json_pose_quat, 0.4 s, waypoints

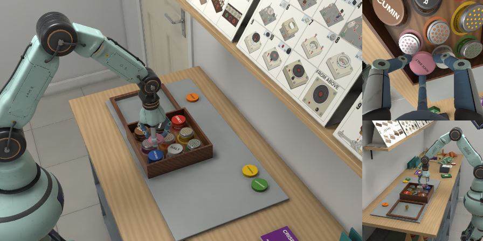R 480 6 974, 3 -1 -100, 62 -78 2, 51, tips 0 -34 146, 29 17 146, -29 16 146. Base. Camera 123 -1206 2052, 28 73 -62, 92 -39 -5
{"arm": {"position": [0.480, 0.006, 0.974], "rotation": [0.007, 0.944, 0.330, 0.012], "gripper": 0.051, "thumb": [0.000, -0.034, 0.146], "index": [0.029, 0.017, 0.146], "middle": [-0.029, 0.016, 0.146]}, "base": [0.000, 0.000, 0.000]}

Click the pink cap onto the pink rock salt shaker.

{"arm": {"position": [0.461, 0.045, 0.961], "rotation": [0.001, 0.934, 0.357, 0.009], "gripper": 0.036, "thumb": [0.000, -0.019, 0.141], "index": [0.010, 0.005, 0.139], "middle": [-0.011, 0.007, 0.138]}}
